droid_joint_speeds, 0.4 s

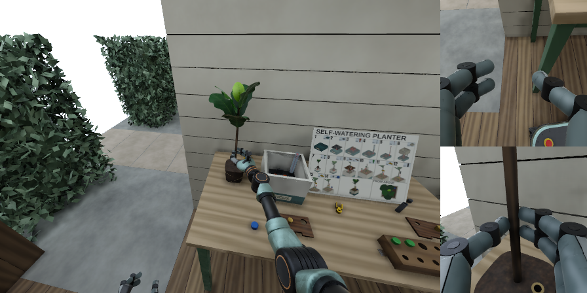R joints 36 -8 52 86 -16 -2, 816 -86 996, 94 35 -1, 35 -94 0, 8, tips 0 -12 145, 12 13 147, -12 13 147. L joints -57 10 137 1 -29 88, 307 243 844, 78 -6 -63, -17 -98 -11, 42, tips 0 30 146, 12 -29 147, -12 -29 146. Torso joints 723. Base. Head 0 35. Camera 139 0 1504, 82 0 -57, 0 -100 0

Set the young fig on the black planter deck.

[-0.01, 0.00, 0.06, -0.18, 0.00, 0.18, 1.00, 0.000, 0.023, -0.013, 0.000, -0.017, -0.008, 0.000, -0.019, -0.010, 0.00, 0.00, 0.00, 0.00, 0.00, 0.00, 0.67, 0.000, 0.000, 0.000, 0.000, 0.000, 0.000, 0.000, 0.000, 0.000, 0.000, 0.000, 0.000, 0.000, 0.00, 0.00]
